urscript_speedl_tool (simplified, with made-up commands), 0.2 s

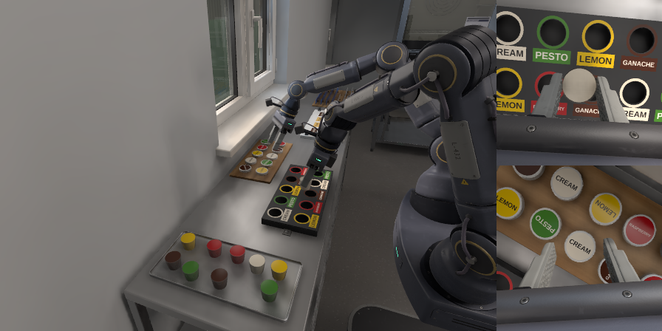R 86 478 1028, -41 91 -10, -23 0 97, 54. L 166 468 742, -32 94 12, 37 1 93, 38. Base. Camera 556, -1 49 87, 100 3 0

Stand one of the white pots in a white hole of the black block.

right: speedl(in_tool([0.000, -0.002, 0.000, 0.00, 0.00, 0.00]), a=5)
right: rq_move(130)
left: speedl(in_tool([-0.032, 0.214, -0.010, 0.00, 0.00, 0.00]), a=5)
left: rq_move(174)
set_base([0.000, 0.000, 0.00])
